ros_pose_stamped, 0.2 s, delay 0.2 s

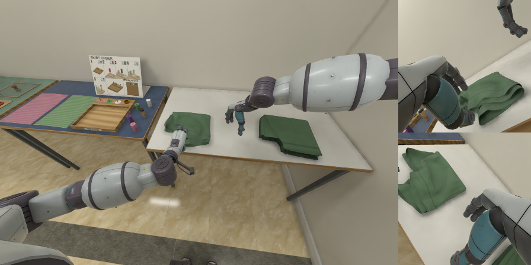R 689 -125 158, -16 -7 -98, 89 42 -17, 90, tips 21 3 153, 30 113 155, 6 114 155. L 618 137 91, 62 0 -79, -79 0 -62, 50, tips 22 -23 153, 30 -93 155, 6 -93 155. Base. Camera 192 8 662, 65 7 -76, 11 -99 0
right_pose: {position: {x: 0.6887, y: -0.1251, z: 0.1577}, orientation: {x: -0.535, y: -0.841, z: 0.074, w: 0.046}}
right_gripper: {position: 0.0903}
right_thumb: {thumb_x: 0.0215, thumb_y: 0.0028, thumb_z: 0.1533}
right_index: {index_x: 0.0297, index_y: 0.1134, index_z: 0.1546}
right_middle: {middle_x: 0.0057, middle_y: 0.1135, middle_z: 0.1547}
left_pose: {position: {x: 0.6179, y: 0.1374, z: 0.0914}, orientation: {x: -0.668, y: 0.668, z: -0.231, w: 0.232}}
left_gripper: {position: 0.0495}
left_thumb: {thumb_x: 0.0216, thumb_y: -0.0231, thumb_z: 0.1531}
left_index: {index_x: 0.0297, index_y: -0.0931, index_z: 0.1545}
left_middle: {middle_x: 0.0055, middle_y: -0.0930, middle_z: 0.1548}
base: {forward: 0.0000, left: 0.0000, turn_left: 0.000}

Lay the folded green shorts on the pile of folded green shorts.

right_pose: {position: {x: 0.6886, y: -0.1251, z: 0.1582}, orientation: {x: -0.534, y: -0.841, z: 0.073, w: 0.046}}
right_gripper: {position: 0.0896}
right_thumb: {thumb_x: 0.0215, thumb_y: 0.0033, thumb_z: 0.1532}
right_index: {index_x: 0.0298, index_y: 0.1125, index_z: 0.1546}
right_middle: {middle_x: 0.0057, middle_y: 0.1129, middle_z: 0.1546}
left_pose: {position: {x: 0.6189, y: 0.1455, z: 0.1040}, orientation: {x: -0.672, y: 0.672, z: -0.220, w: 0.222}}
left_gripper: {position: 0.0497}
left_thumb: {thumb_x: 0.0217, thumb_y: -0.0229, thumb_z: 0.1531}
base: {forward: 0.0001, left: 0.0000, turn_left: 0.000}
